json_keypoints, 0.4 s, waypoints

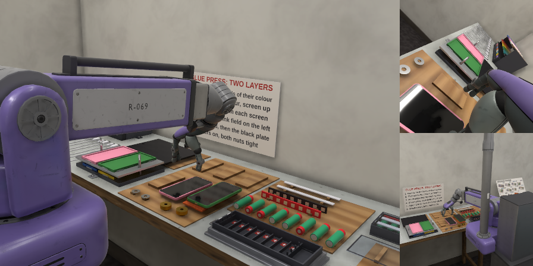R 573 166 883, 11 3 -99, -1 100 3, 73, tips 15 3 122, 24 91 122, 6 91 123, -8 31 78, -18 32 70. Base. Camera -128 -519 1237, 71 65 -27, 68 -73 2
{"arm": {"points": [559.0, 162.9, 1001.9, 573.0, 119.6, 881.5, 572.5, 212.9, 884.1], "thumb": [15.0, 3.1, 122.3], "index": [23.9, 91.4, 122.5], "middle": [6.2, 91.4, 122.9], "ring": [-8.4, 31.2, 77.8], "little": [-18.4, 32.3, 70.0]}, "base": [0.0, 0.0, 0.000]}

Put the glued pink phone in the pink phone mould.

{"arm": {"points": [564.3, 145.6, 955.8, 578.7, 99.3, 836.3, 578.1, 194.1, 837.1], "thumb": [14.9, 2.3, 121.8], "index": [23.9, 92.3, 122.1], "middle": [6.4, 92.6, 122.9], "ring": [-8.4, 31.5, 77.5], "little": [-17.5, 32.5, 71.1]}, "base": [0.4, 0.2, 0.000]}
